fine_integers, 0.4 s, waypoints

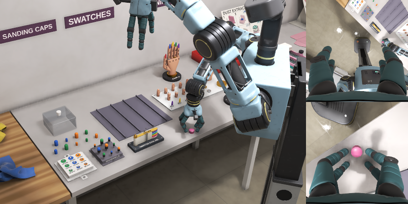R 310 -249 12, 0 0 -100, 94 34 0, 37, tips 19 -27 131, 19 27 131, -19 27 131, -19 -27 131. L 454 140 624, 0 0 -100, 0 -100 0, 112, tips 19 66 131, 19 -66 131, -19 -66 131, -19 66 131. Base. Camera 130 1310 1168, 19 -81 -55, -97 -25 3
31044,-24948,1170,-18086,-25668,-4,3725,1859,-2666,13139,1857,2678,13092,-1857,2720,13086,-1857,-2701,13121,45355,14047,62399,-31402,-1,36,11170,1857,6608,13105,1857,-6611,13103,-1857,-6610,13103,-1857,6611,13102,0,0,0

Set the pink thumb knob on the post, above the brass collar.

31032,-24952,1181,-18085,-25671,-6,2034,1859,-1685,13120,1857,1882,12993,-1857,1951,12985,-1857,-1855,13023,45358,14046,62397,-31403,0,26,11170,1857,6608,13105,1857,-6611,13103,-1857,-6610,13103,-1857,6611,13102,16,10,0
